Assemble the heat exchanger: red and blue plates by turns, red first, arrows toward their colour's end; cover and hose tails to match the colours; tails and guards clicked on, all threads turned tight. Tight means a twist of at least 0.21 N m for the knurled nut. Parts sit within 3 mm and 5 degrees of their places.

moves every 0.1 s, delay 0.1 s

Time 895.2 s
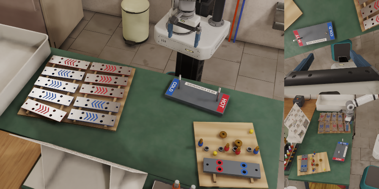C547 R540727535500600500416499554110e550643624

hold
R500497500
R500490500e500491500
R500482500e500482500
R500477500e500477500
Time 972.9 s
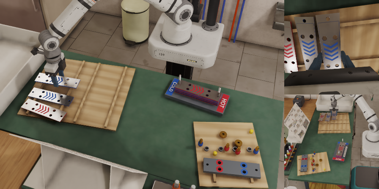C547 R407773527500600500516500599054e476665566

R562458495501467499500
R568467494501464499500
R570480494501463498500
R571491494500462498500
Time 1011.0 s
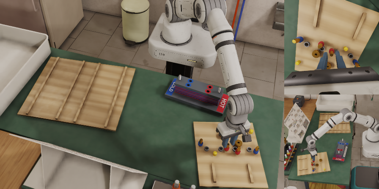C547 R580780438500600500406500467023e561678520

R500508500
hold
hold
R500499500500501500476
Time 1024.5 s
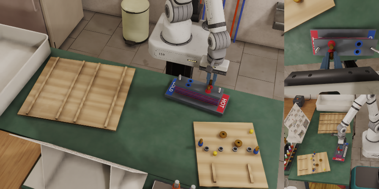C547 R571764508500600500406500535011e552637570

R499504500
hold
hold
hold
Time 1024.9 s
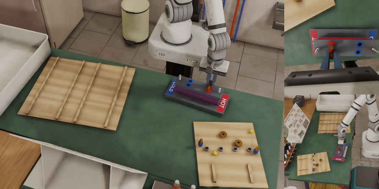C547 R571765508501600500406501535011e552637570

R499503500
R499506500
R500511500
R499514500
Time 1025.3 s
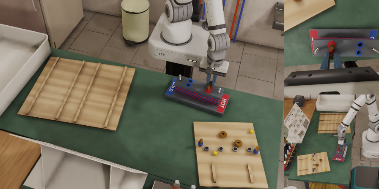C547 R571766509500600500406501535011e552638569

R499516500
R499517500
hold
hold
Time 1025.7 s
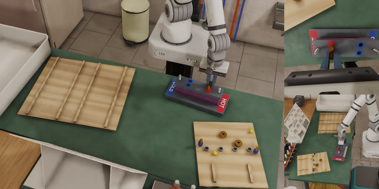C547 R571766509500600499406501535011e553638568

R499510500
R499504500
R499501500
R499498500
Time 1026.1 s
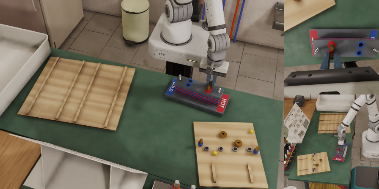C547 R571766509501600499406501535011e552638569

hold
hold
R499498500500500501512
hold
hold
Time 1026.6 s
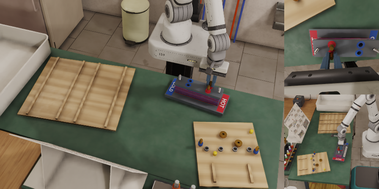C547 R571766508500600500406500535022e552638569

hold
hold
R500500500
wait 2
R500496500
R500491499
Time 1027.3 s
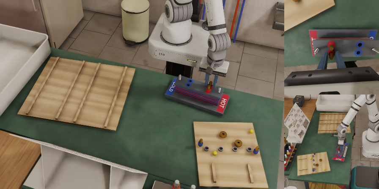C547 R571765508500600500406500535023e552637569

R499483497
R498479491
R494483475
R490492459
